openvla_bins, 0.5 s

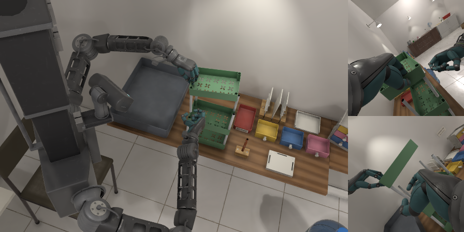R 73 -22 1549, -41 -67 62, 91 -33 25, 15, tips 17 26 106, 17 69 108, 6 43 74, -10 40 66. L 81 -160 1561, 32 71 62, -86 -6 51, 0, tips 15 -41 124, 21 -54 126, 4 -52 125, -13 -49 121. Base. Camera 1500, 6 -61 -79

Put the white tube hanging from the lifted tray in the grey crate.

138 98 149 130 126 130 41 128 128 128 128 128 128 128 128 128 128 128 128 128 128 128 128 128 128 0 128 128 128 128 128 128 128 128 128 128 128 128 128 128 128
